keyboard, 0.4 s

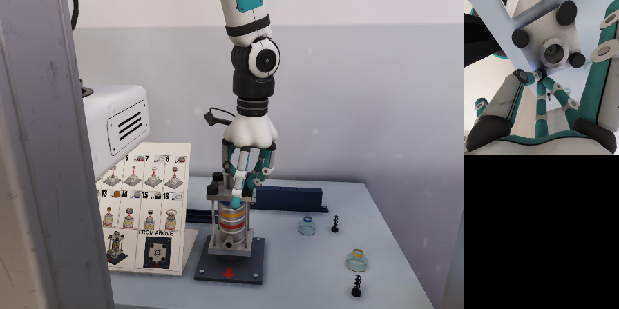R 30 298 668, -5 100 6, 100 4 8, 5, tips 0 -13 148, 113 -36 129, 7 6 146, -6 7 145, -113 -37 129. Base. Camera 520, 0 34 94, 100 1 0

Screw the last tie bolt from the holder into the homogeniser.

> r1 s1 k2 e45 j3 x1 thumb 0 3 -2 middle 0 1 1 ring -1 1 1
